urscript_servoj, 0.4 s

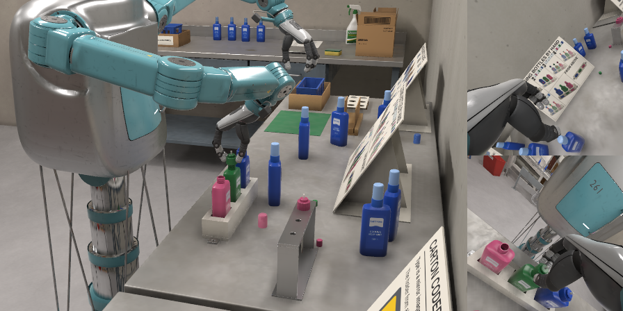R joints 81 10 -92 73 114 -97 -113, 374 -39 160, 0 1 -100, -100 7 1, 21, tips 15 30 124, 21 66 125, 4 66 125. L joints -18 109 17 112 95 -43 17, 455 382 308, 0 0 -100, -97 26 0, 48, tips 15 -15 124, 21 -78 125, 4 -78 125. Torso joints 438. Base. Camera 761 -1314 649, -27 90 -34, 96 29 -1
servoj([1.4054, 0.1826, -1.6017, 1.2764, 1.9933, -1.6961, -1.9685]) # right
rq_move(199) # right
set_thumb([0.015, 0.030, 0.124]) # right
set_index([0.021, 0.066, 0.125]) # right
set_middle([0.004, 0.066, 0.125]) # right
servoj([-0.3128, 1.9027, 0.2949, 1.9565, 1.6510, -0.7535, 0.3019]) # left
rq_move(127) # left
set_thumb([0.015, -0.015, 0.124]) # left
set_index([0.021, -0.078, 0.125]) # left
set_middle([0.004, -0.078, 0.125]) # left
set_torso([0.438])
set_base([0.000, 0.000, 0.0000])

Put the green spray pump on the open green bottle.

servoj([1.3843, 0.1771, -1.6088, 1.2590, 1.9724, -1.6834, -1.9860]) # right
rq_move(239) # right
set_thumb([0.016, 0.036, 0.123]) # right
set_index([0.021, 0.061, 0.124]) # right
set_middle([0.004, 0.063, 0.124]) # right
servoj([-0.3155, 1.9049, 0.2963, 1.9551, 1.6526, -0.7518, 0.3016]) # left
